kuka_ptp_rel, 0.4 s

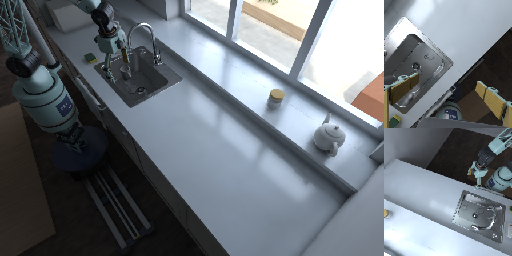R joints -10 15 120 -1 45 10, 597 93 1164, 0 -1 -100, 0 -100 1, 176. Torso joints 161. Base. Camera 1297 -859 2045, -16 59 -79, 96 26 0

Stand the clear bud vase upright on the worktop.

PTP_REL {A1 -0.05, A2 0.02, A3 -0.02, A4 -0.03, A5 0.01, A6 0.07}
GRIP(176.0)
SET_base({forward 58.6, left -41.7, turn_left 8.85})
